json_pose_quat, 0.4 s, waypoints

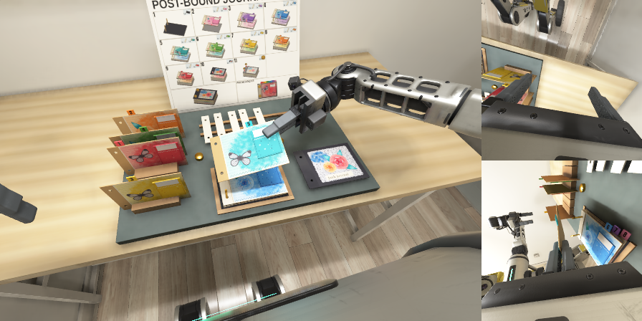R 397 -161 913, -26 93 -26, 19 -21 -96, 4. L 280 270 1000, 0 0 -100, 0 100 0, 110. Base. Head -15 54. Camera 110 -19 1251, 56 -15 -81, -26 -96 0
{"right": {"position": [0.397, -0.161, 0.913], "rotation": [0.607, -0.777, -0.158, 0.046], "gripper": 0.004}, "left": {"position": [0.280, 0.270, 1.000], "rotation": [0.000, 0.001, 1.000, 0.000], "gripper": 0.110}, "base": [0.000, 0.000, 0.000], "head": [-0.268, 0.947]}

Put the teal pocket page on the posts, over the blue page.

{"right": {"position": [0.377, -0.163, 0.887], "rotation": [0.616, -0.774, -0.089, 0.118], "gripper": 0.000}, "head": [-0.265, 0.947]}
